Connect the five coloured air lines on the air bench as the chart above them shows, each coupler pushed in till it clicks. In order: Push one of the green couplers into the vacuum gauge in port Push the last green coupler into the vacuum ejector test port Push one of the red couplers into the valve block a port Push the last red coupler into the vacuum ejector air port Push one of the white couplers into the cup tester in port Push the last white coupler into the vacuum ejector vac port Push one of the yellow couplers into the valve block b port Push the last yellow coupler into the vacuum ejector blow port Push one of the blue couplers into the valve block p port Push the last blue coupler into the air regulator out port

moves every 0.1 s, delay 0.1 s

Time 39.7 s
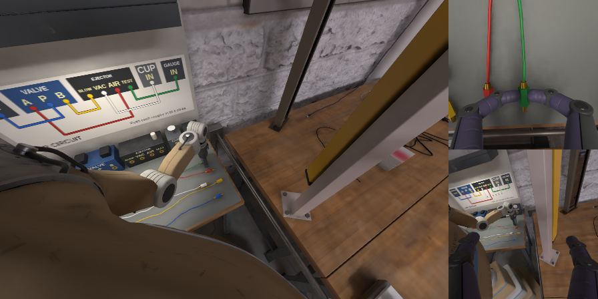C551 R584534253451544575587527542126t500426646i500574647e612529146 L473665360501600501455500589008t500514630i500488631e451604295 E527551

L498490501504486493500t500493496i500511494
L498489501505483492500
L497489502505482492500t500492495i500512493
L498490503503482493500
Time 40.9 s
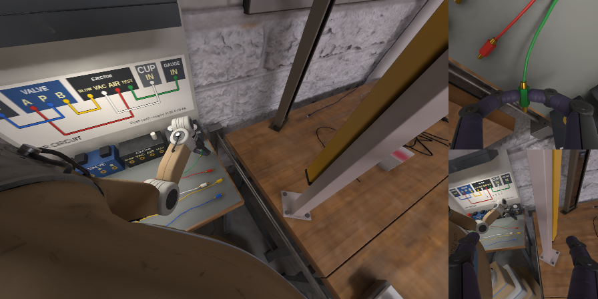C551 R584534253451544575587527542126t500426646i500574647e612529146 L471655367517597517407511534008t500513630i500489631e453606290 E527551

L497502511497481496500
L497504510496481495500t500487491i500520487
L497505509496481494500
L496505509496481493500t500486491i500521486e511491512
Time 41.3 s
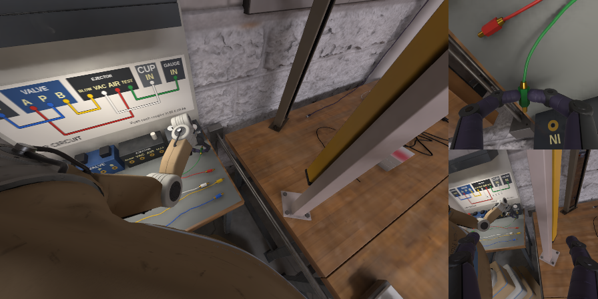C551 R584534253451544575587527542126t500426646i500574647e612529146 L470656371520597517402519506008t500513630i500489631e455604294 E527551

L496505508496482493500t500485490i500522485
L496505508496483492500
L495504508496483491500t500484489i500523484
L494503508496484491500
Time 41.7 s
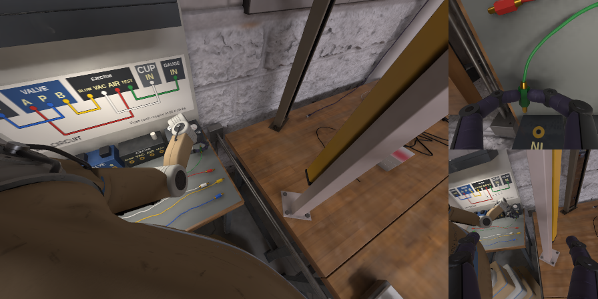C551 R584534253451544575587527542126t500426646i500574647e611529146 L469659375526595517406529480008t500513630i500489631e460600299 E527551

L494503507496485491500t500484488i500524482
L495502506497489493500
L495502507498492495500t500483487i500525481
L496501506499496497500
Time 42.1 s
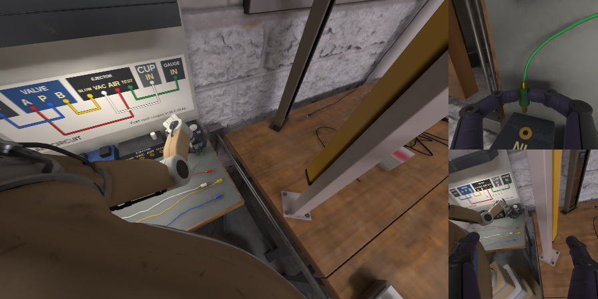C551 R584533253451544575587527542126t500426646i500574647e612529146 L468660378534592518416538461008t500513630i500489631e461597303 E527551

L498500502499498498500
hold
hold
hold
L495497510
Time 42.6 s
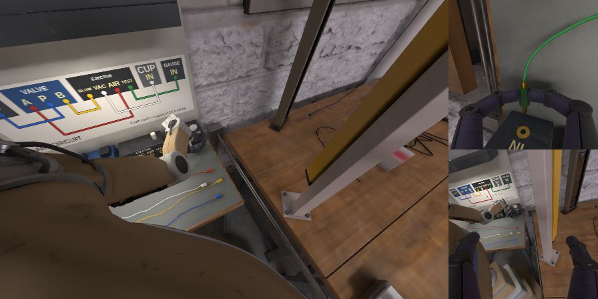C551 R584533253451544575587527542126t500426646i500574647e611529146 L467661379536592518418540459007t500513630i500489631e461595305 E527551

L491495519
L492495517
L494497510
L495498507
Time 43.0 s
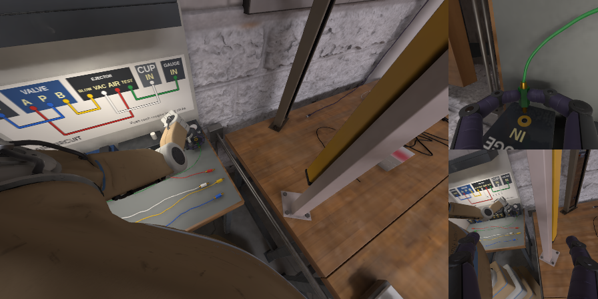C551 R584533253451544575587527542126t500426646i500574647e612529145 L465660384536592518418540459007t500513630i500489631e458592311 E527551

L495498508
L495499508
L495498508
L495498508
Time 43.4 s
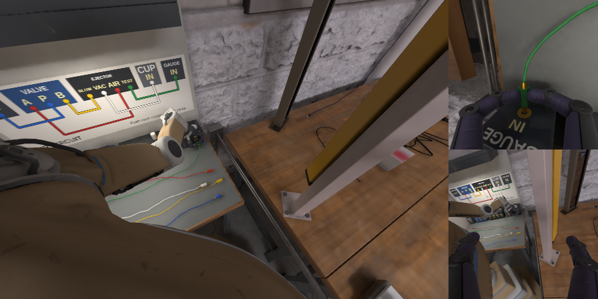C551 R584533253451544575587527542126t500426646i500574647e611529145 L463660388535592518418540459007t500513630i500489631e455589315 E527551

L493498509
L492498510
L492498511
L493497510
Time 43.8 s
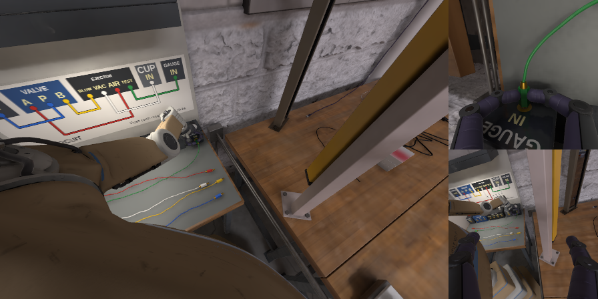C551 R584534253451544575587527542126t500426646i500574647e611529146 L462660391536592517418540459007t500513630i500489631e452585319 E527551

L494497506
L496497501
L498497497
L499497497
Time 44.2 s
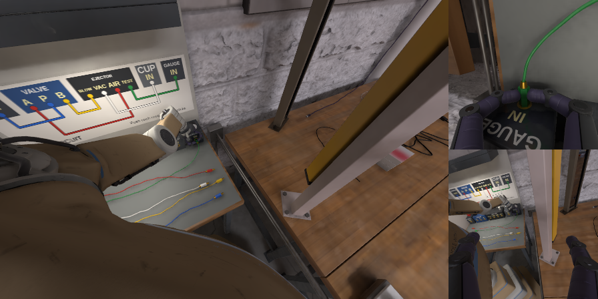C551 R584534253451544575587527542126t500426646i500574647e612529146 L461660392536592517418540459007t500513630i500489631e451585320 E527551

L499497497
hold
hold
L499498499t500486490i500520486
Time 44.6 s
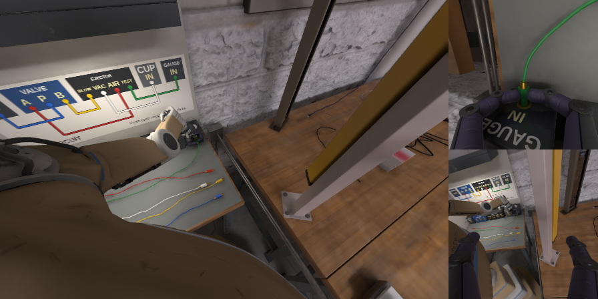C551 R584533253451544575587527542126t500426646i500574647e611529145 L462660391535592518418540459007t500513630i500489631e453586317 E527551

L498498500t500495497i500508496
Lt500501500i500499500
L497498499t500503500i500497500
L493492495500499500500t500505500i500495500
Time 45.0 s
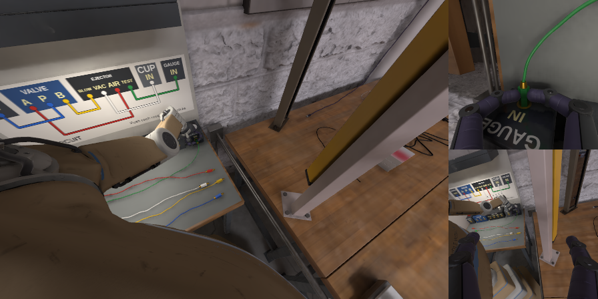C551 R584533253451544575587527542126t500426646i500574647e611529145 L462660392536592518418540459008t500513631i500488631e452585318 E527551

L488485487500498499500t500504500
L479480475501494497500
L470478464502490495500t500500499
L464480458503488493500t500499500
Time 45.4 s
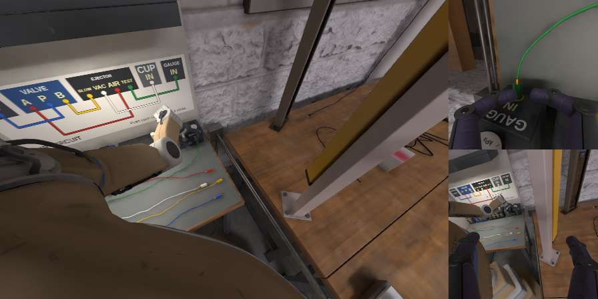C551 R584533253451544575587527542126t500426646i500574647e611529145 L457655386536591520421541456017t500518630i500484631e455592311 E527551

L461483455504487491500t500499500i500500499
L460487456504486491500e500516473
L460489458503485491500
L459491458502484492500
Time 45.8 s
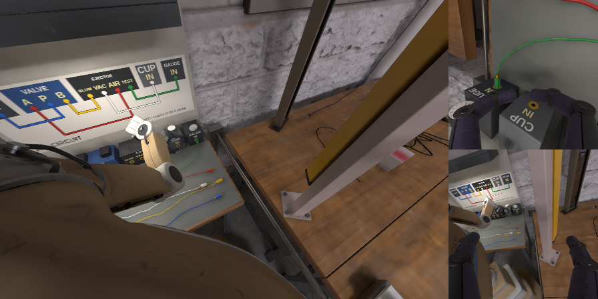C551 R584534253451544575587527542126t500426646i500574647e612529146 L442648370541585533435552445016t500517630i500484631e456602298 E527551

L459493458501483493500
L462494462497484498500
L464495465492484503500
L466496469489484505500
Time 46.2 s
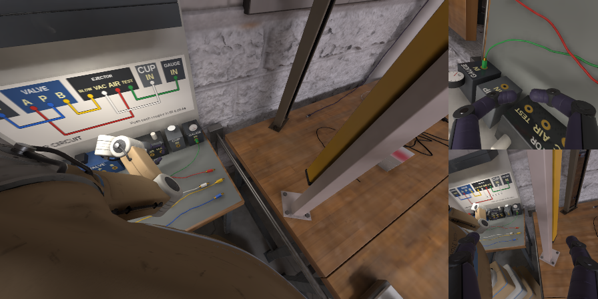C551 R584534253451544575587527542126t500426646i500574647e612529146 L426644353538581544454558433016t500517630i500484630e455606290 E527551

L466497470490483504500
L466499472491483503500
L468500473491483503500
L467500474492482503500
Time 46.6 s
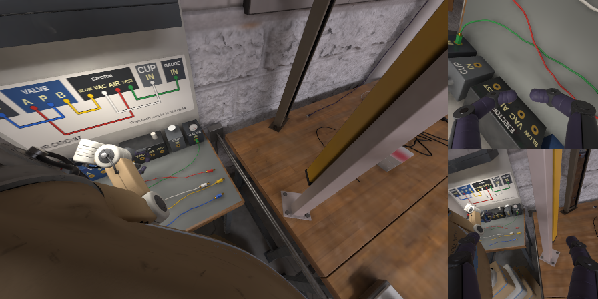C551 R584534253451544575587527542126t500426646i500574647e612529146 L412643341523589539470545416016t500517630i500484630e446610279 E527551

L467501475493481502500e479504481
L466502476494481502500e480502484
L467503476495481502500e483501486
L466504476495481502500
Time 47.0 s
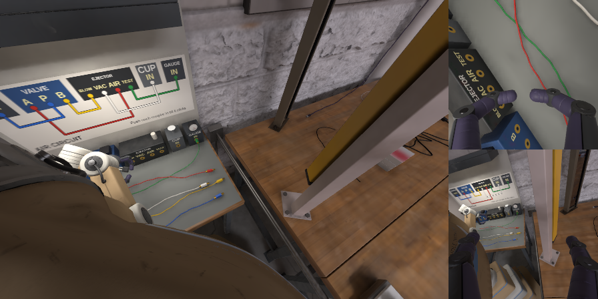C551 R584534253451544575587527542126t500426646i500574647e612529146 L398644330510594534492535407016t500517630i500484630e438612271 E527551

L466505477496481502500
L465506478496481503500
L465507478496481504500
L465509479495481505500
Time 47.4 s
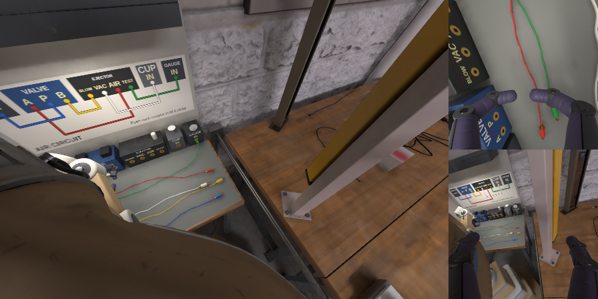C551 R584534253451544575587527542126t500426646i500574647e612529146 L384646320498596529518529406016t500517630i500484630e432612267 E527551

L466510479494482506500
L468510481493483506500
L473509485494486505500
L478509488495489504500
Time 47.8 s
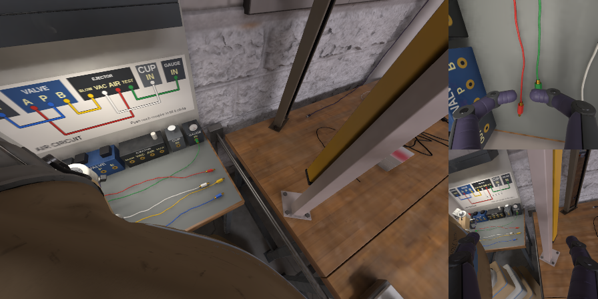C551 R584534253451544575587527542126t500426646i500574647e612529146 L370651311485597520539524411016t500517630i500484630e427611264 E527551

L484507491496492503500
L491503495498496502500
L497501498
hold
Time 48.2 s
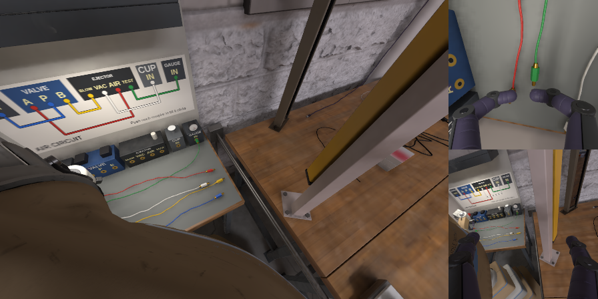C551 R584533253451544575587527542126t500426646i500574647e612529146 L363654307479597512549521415016t500517630i500484630e424611263 E527551

hold
hold
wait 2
L501499500
hold
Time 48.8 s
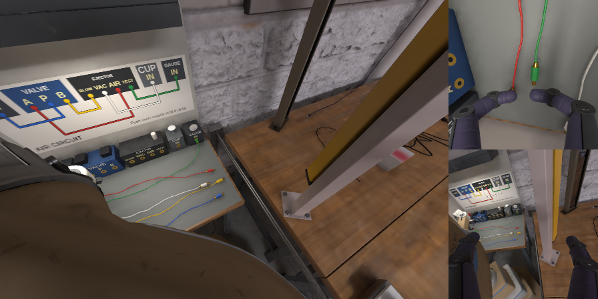C551 R584533253451544575587527542126t500426646i500574647e612529146 L363654307479597512549521415016t500517630i500484630e424611263 E527551

hold
hold
L503506498497501496500t500503500i500497500
L506513497494503492500
L506519497493504489500i500497500
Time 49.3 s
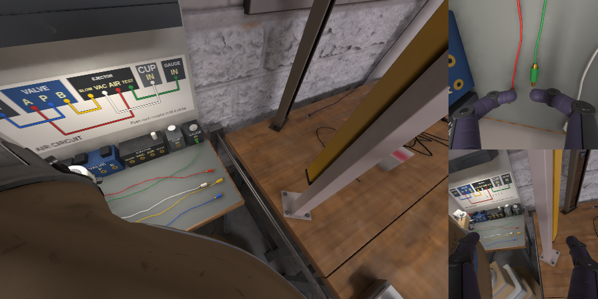C551 R584534253451544575587527542126t500426646i500574647e612529146 L364655307481598511549519415017t500517630i500483630e423611263 E527551

L504521498493505488500
L502521499494504490500
L501518500496503493500
L500514500
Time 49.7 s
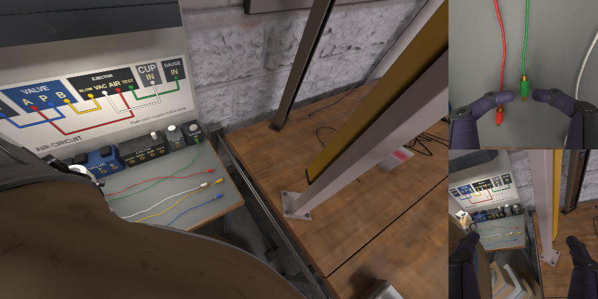C551 R584533253451544575587527542126t500426646i500574647e612529146 L366664306497600502545503411022t500520630i500481631e421610269 E527551

L500511500499500499500
L500506499
hold
hold
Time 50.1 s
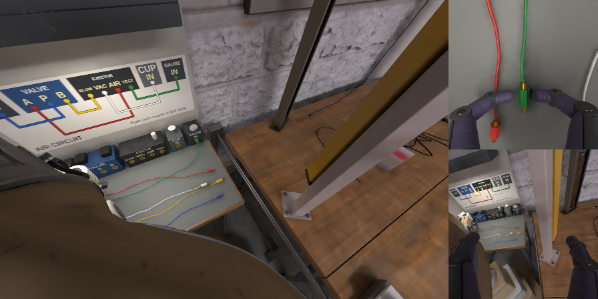C551 R584533253451544575587527542126t500426646i500574647e612529146 L366669306500600500544500410022t500520630i500480631e421609273 E527551

hold
Lt500494500i500505500
hold
Lt500495500i500505500
Lt500497500i500505500
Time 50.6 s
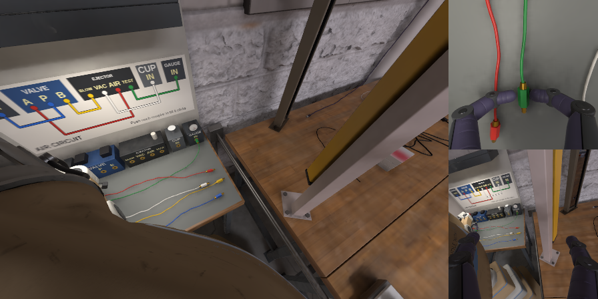C551 R584533253451544575587527542126t500426646i500574647e612529146 L366669306500600500544500410015t500515630i500483631e421609273 E527551

Lt500498500i500505500
Lt500500499i500505500
L500496500t500499498i500505497
L500491500
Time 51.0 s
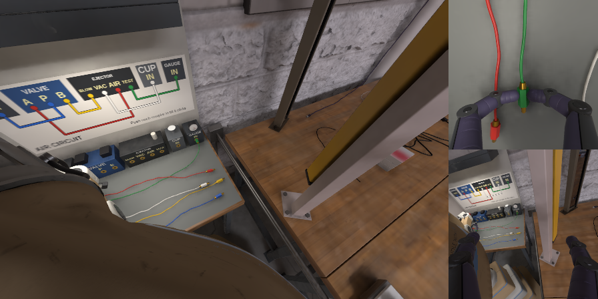C551 R584534253451544575587527542126t500426646i500574647e612529146 L366669306500600500544500410009t500513630i500487631e421609273 E527551

L502486502501502501500t500496498i500505497
L505483503502505503500t500495498
L510482505504509506500i500506497
L514480509505512508500t500495497i500507496
